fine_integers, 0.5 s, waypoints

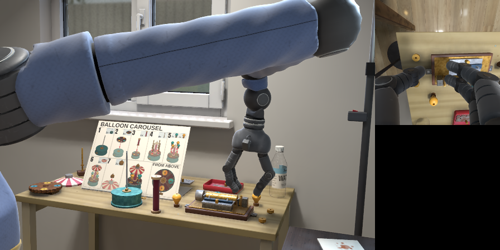R 760 -432 99, 1 9 -100, -3 100 9, 39, tips 0 -36 177, 15 26 178, -15 26 178. Camera -418 -803 446, 89 43 -14, 43 -90 2
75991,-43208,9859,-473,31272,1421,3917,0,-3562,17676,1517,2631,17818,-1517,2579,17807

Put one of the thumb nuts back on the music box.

75890,-44891,9783,-6723,30702,1078,1887,0,-1949,17331,1517,1604,17577,-1517,1683,17567
